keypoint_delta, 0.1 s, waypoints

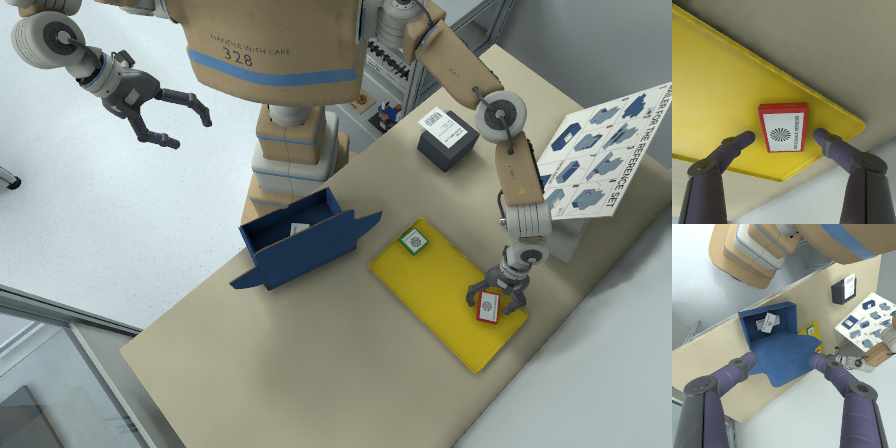R -266 631 425, 49 87 -1, 84 -47 27, 60, tips 0 -39 146, 0 38 147. L 360 1038 194, -9 93 -36, 97 0 -23, 67, tips 0 42 146, 0 -42 147. Base. Camera 1860, -1 93 37, 100 1 0

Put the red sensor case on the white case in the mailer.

R500500501503498500496503496t500500500i500501500 L500503500504501499495501500t500499500i500499500
